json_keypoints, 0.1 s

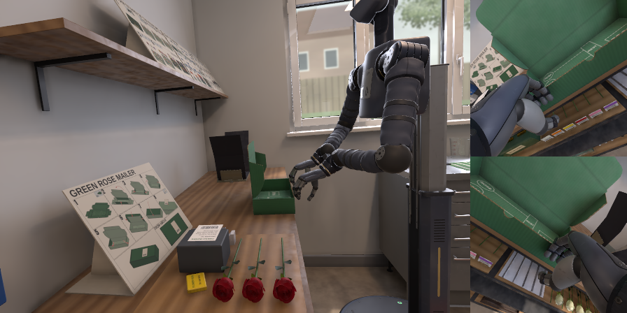R 393 -205 50, 26 0 -97, 97 0 26, 30, tips 15 24 124, 21 69 125, 4 69 125, -12 70 122, -28 71 109. L 393 38 51, 26 0 -97, -97 0 -26, 30, tips 15 -24 124, 21 -70 125, 4 -69 125, -13 -70 122, -27 -72 109. Base. Camera 498 1214 393, 15 -98 -13, -99 -14 -8
{"right": {"points": [362.2, -205.4, 166.2, 368.9, -205.2, 43.8, 417.2, -205.0, 56.7], "thumb": [15.0, 24.4, 124.3], "index": [20.8, 69.4, 125.3], "middle": [3.9, 69.2, 125.3], "ring": [-12.4, 69.6, 121.7], "little": [-27.6, 71.5, 109.5]}, "left": {"points": [361.5, 38.2, 166.9, 368.3, 38.4, 44.5, 416.9, 38.5, 57.5], "thumb": [15.2, -24.1, 123.9], "index": [20.7, -69.6, 125.3], "middle": [4.4, -69.2, 125.0], "ring": [-12.6, -69.9, 121.6], "little": [-27.4, -71.9, 109.4]}, "base": [0.0, 0.0, 0.000]}

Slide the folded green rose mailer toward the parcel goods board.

{"right": {"points": [403.8, -205.4, 166.1, 410.4, -205.2, 43.7, 458.8, -205.0, 56.5], "thumb": [15.0, 24.5, 124.3], "index": [20.1, 70.2, 125.3], "middle": [3.8, 70.5, 125.6], "little": [-27.5, 71.6, 109.5]}, "left": {"points": [404.4, 39.1, 166.8, 410.9, 38.9, 44.4, 459.9, 39.1, 57.4], "thumb": [15.3, -24.0, 123.9], "index": [21.3, -69.5, 125.4], "middle": [4.4, -70.4, 125.4], "ring": [-12.6, -70.0, 121.7], "little": [-27.2, -71.7, 109.5]}}
